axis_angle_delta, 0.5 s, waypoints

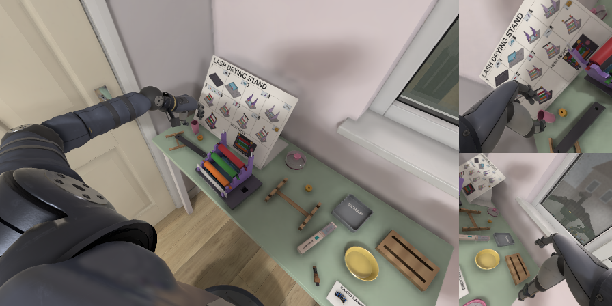R 378 -329 229, 32 12 -94, 88 32 34, 96, tips 15 -12 123, 24 105 125, 7 107 126, -10 40 65, -21 39 60. L 565 508 124, 21 14 -97, -92 36 -15, 42, tips 15 -18 124, 23 -75 126, 6 -76 125, -10 -40 66, -21 -39 59. Base. Head 33 51. Camera 114 41 704, 52 34 -78, 54 -84 0

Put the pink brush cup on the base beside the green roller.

right position: 0.0 0.0 0.0; index: 0.0 0.1 0.0; middle: 0.0 0.0 0.0; ring: 0.0 0.0 0.0; little: 0.1 0.0 0.0
left position: 2.8 2.3 -2.2; rotation: 0.89 -0.36 -0.29 2.2; gripper: 4.2; thumb: 0.0 0.0 0.0; index: 0.0 0.0 0.0; middle: 0.0 0.0 0.0; ring: 0.0 0.0 0.0; little: 0.0 0.0 -0.1
base: 0.0 0.0 0.0
head: -0.2 0.0
